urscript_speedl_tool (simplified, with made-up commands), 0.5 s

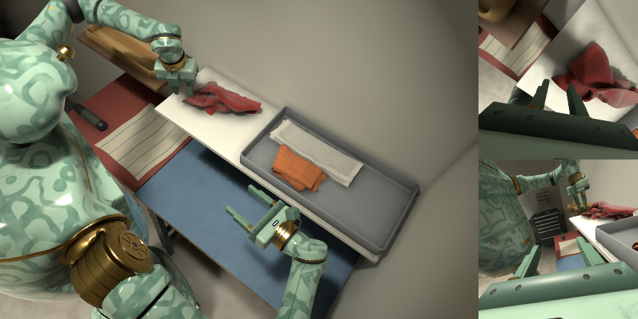R 46 786 381, -73 6 68, 68 0 73, 70. L -128 788 743, 12 99 12, 99 -10 -14, 35. Base. Camera 1960, 4 84 54, 100 -5 0

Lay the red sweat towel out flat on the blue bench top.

right: speedl(in_tool([0.000, 0.000, 0.000, 0.00, 0.00, 0.00]), a=5)
right: rq_move(92)
left: speedl(in_tool([-0.008, -0.017, 0.086, 0.01, 0.02, 0.00]), a=5)
left: rq_move(173)
set_base([0.000, 0.000, 0.000])
